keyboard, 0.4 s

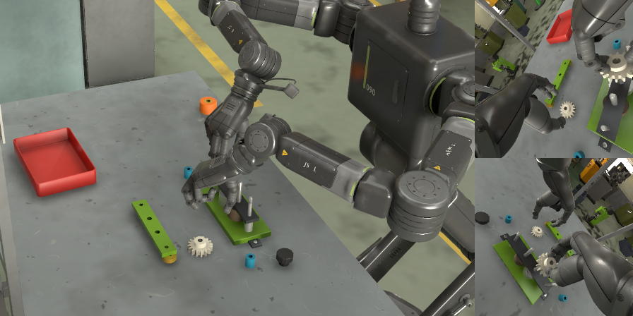R 37 971 1407, 0 100 0, -63 0 -77, 16, tips 15 32 124, 23 65 125, 6 62 125, -10 40 59, -21 40 54. L 3 994 1273, 0 100 0, 97 0 -24, 48, tips 15 -15 124, 23 -78 126, 6 -78 126, -10 -41 64, -22 -40 58. Base. Camera 1106, 3 57 82, 100 -6 0

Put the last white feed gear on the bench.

R> a75 f2 w1 q10 x15 ring 0 1 -1 little 0 0 -1 L> d51 r17 w26 i3 q15 j1 ring 0 1 1
